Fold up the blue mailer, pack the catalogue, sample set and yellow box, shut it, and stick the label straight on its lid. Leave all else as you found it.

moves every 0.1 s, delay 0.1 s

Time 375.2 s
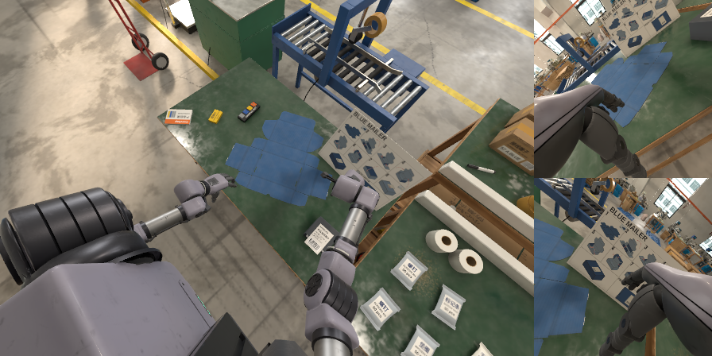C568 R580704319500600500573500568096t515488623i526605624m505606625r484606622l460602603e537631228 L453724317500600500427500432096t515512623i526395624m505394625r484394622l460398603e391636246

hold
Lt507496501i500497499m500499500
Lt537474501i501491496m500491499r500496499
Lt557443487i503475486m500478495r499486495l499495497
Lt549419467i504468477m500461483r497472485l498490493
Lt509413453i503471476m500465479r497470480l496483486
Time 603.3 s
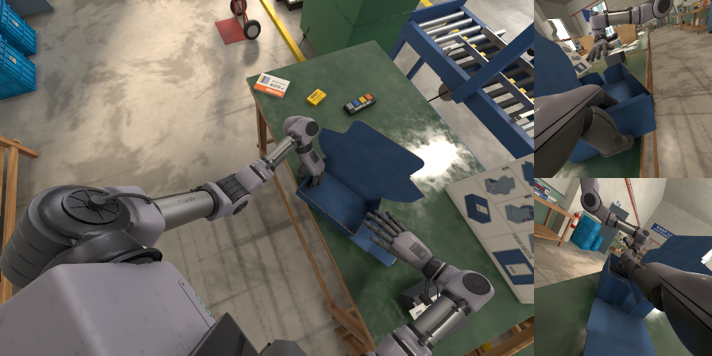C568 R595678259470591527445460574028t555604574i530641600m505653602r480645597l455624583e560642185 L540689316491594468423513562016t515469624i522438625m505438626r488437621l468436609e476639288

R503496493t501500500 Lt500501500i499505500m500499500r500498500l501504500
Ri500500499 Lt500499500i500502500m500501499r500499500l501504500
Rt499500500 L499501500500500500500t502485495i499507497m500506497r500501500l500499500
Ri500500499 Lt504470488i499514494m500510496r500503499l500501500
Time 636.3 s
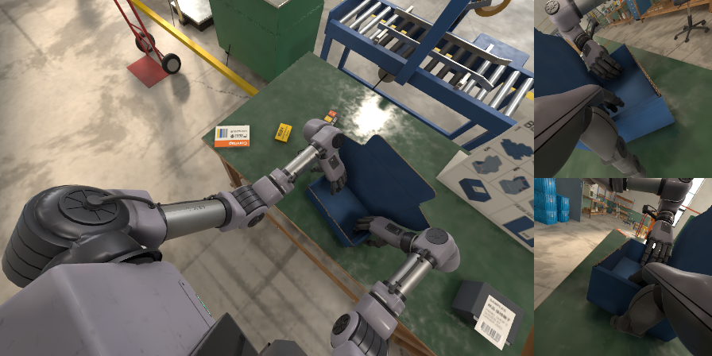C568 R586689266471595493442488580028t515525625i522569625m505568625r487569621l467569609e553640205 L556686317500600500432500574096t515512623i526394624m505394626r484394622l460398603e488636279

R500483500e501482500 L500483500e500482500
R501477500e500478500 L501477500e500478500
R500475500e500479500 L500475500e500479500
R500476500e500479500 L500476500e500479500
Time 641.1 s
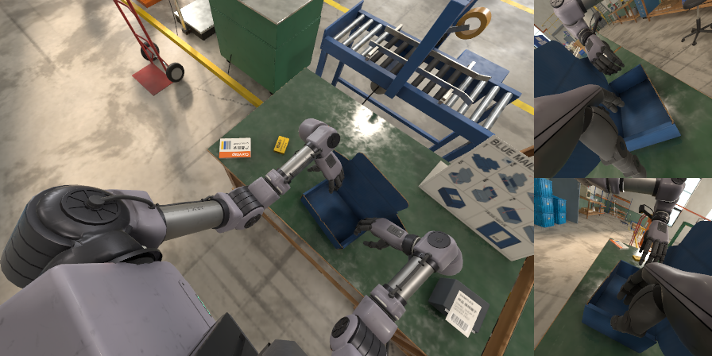C568 R586688265471596493444489582028t515525625i522569625m505568625r487569621l467569609e552641203 L554686319500600500428500570096t515512623i526394624m505394626r484394622l460398603e485638279

R507490481500510497500 L467506519500475500500
R509489482500509497500 L469505520500476499500
R508489483500509497500 L468506519500476499500
R508489483501509497500 L467506519500476500500
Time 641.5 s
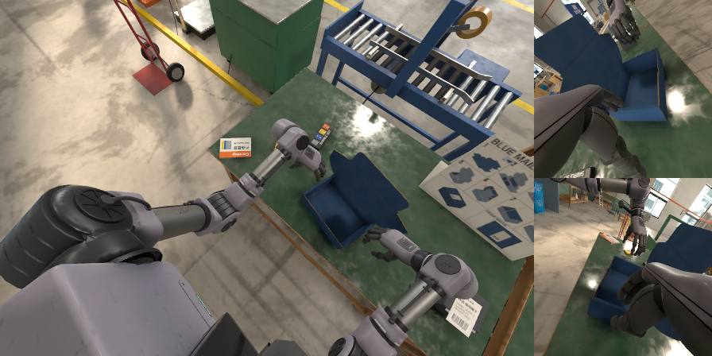C568 R590683256476597498457492590028t515525625i522569625m505568625r487569621l467569609e550645191 L538689328501600500406501533096t515512623i526394624m505394626r484394622l460398603e468646277

R509490484501509497500 L468506518501476500500
R511489485500510497500 L468506519501475500500
R511489485500510497500 L467506519500476500500
R511489486500509497500 L468505519500477500500
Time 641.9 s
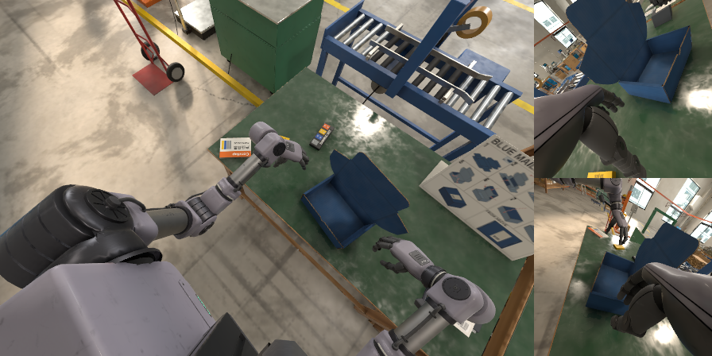C568 R595678249481598502471493595028t515525625i522569625m505568625r487569621l467569609e551647180 L523692337501600500400501496096t515512623i526394624m505394626r484394622l460398603e451651276

R511488486500509497500 L469506519500476500500
R512488486501510497500 L468506519501475500500
R512489487501509497500 L468506518501476500500
R513488487500509497500 L467506519500476500500
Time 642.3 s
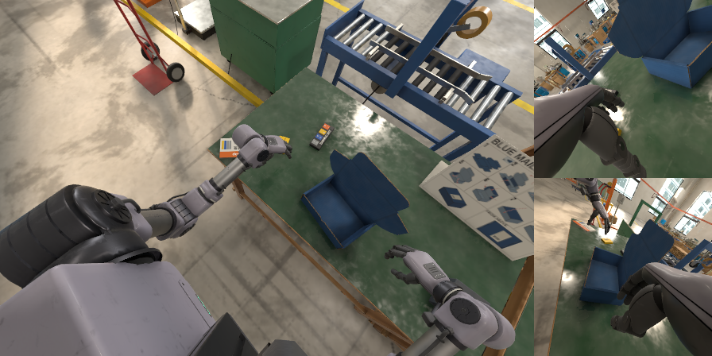C568 R600673243486599505484493599028t515525625i522569625m505568625r487569621l467569609e552647170 L509694345501600501408501460096t515512623i526394624m505394626r484394622l460398603e437651274

R513487488500509497500 L468506520500476500500
R513488489500509497500 L469506519501476500500
R514487488500509497500 L468506518501475500500
R513486488501509497500 L467506518500476501500
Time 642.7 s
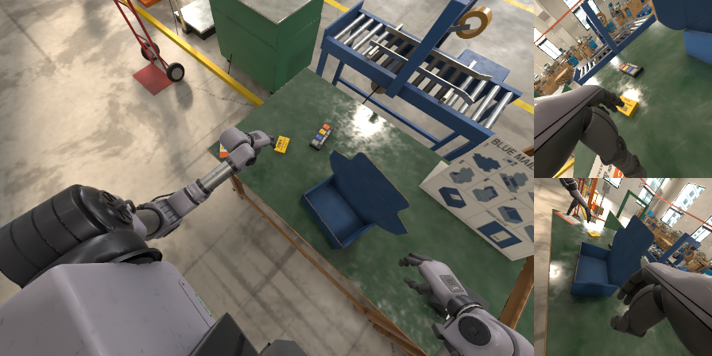C568 R605668239491599506496493600028t515525625i522569625m505568625r487569621l467569609e555645161 L497696352501600501426502433096t515512623i526394624m505394626r484394622l460398603e426650274

R512486489501508497500 L468506519500476501500
R512485489500508497500 L467506520501475501500
R511485489500508497500 L468506519501475500500
R509485488500507498500 L468506519500476500500
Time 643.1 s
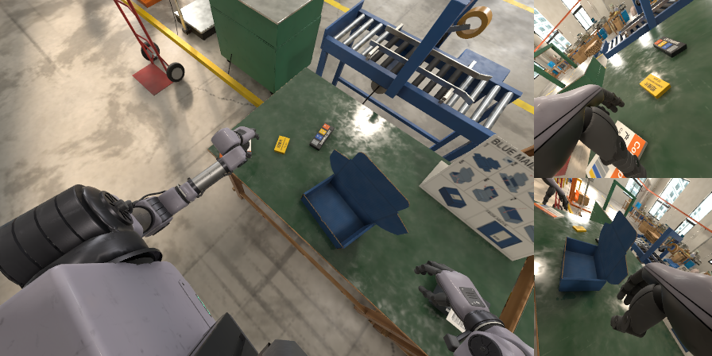C568 R612660233497600508510492599028t515525625i522569625m505568625r487569621l467569609e559641152 L480699362501600501459502409096t515512623i526394624m505394626r484394622l460398603e419648275

R507484488500506498500 L468506519500476501500
R506482487500505498500 L468506519501475501500
R504484487500505498500 L470506517501477500500
R502491492 L481504511500486500500
